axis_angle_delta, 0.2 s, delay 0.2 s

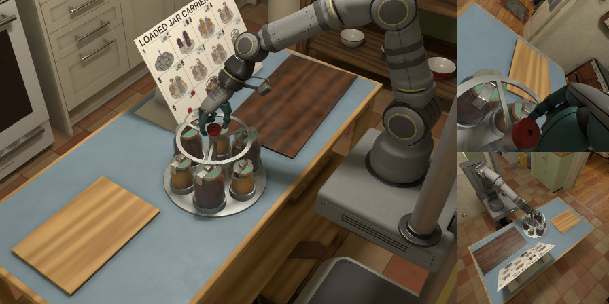R 446 217 972, 0 -2 -100, 44 90 -2, 26, tips 13 12 104, 13 66 106, 5 37 62. Base. Camera -148 986 1816, 42 -59 -69, -81 -59 0

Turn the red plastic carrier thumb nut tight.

position: 0.1 0.0 0.1; rotation: 0.01 0.00 1.00 61.6; gripper: 2.6; thumb: 0.0 0.0 0.0; index: 0.0 0.0 0.0; middle: 0.0 0.0 -0.1
